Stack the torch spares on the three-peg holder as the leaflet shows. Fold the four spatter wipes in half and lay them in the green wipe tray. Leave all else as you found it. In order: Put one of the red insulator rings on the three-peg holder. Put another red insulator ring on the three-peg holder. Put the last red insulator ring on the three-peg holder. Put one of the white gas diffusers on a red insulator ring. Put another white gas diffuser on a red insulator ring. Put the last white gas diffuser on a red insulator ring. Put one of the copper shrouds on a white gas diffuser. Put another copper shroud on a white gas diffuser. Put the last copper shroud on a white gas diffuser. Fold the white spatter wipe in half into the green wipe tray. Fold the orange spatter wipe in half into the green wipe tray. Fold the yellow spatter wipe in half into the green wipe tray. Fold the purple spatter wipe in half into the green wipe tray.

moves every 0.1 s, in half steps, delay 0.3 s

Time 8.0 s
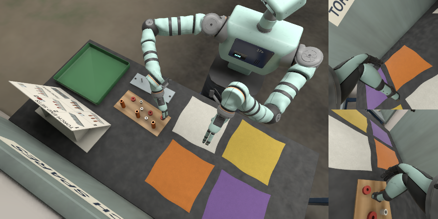C565 R497733355500600500529500404046t513510605i518569606m503569605e481677449 L545689313500600500547500588080t513510603i518411604m503411605e615691336

R502540502
R502536502
R504526501
R502514502
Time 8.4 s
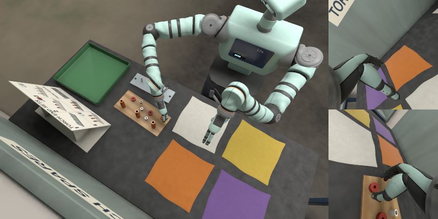C565 R497744356500600500529500404046t513510605i518569606m503569605e481682448 L545689313500600500547500588080t513510603i518411604m503411605e615691336

R502504502
hold
hold
hold
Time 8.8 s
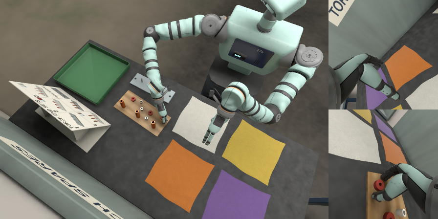C565 R497750356500600500529500404046t513510605i518569606m503569605e482686448 L545689313500600500547500588080t513510603i518411604m503411605e615691336

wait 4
Rt500502500i500497500m500497500
Rt500504500i500495500m500495500
Rm500495500
Rt500504500i500495500m500495500
Rt500504500i500494500m500495500
Rt500504500i500494500m500495500
Rt500504500i500494500m500495500
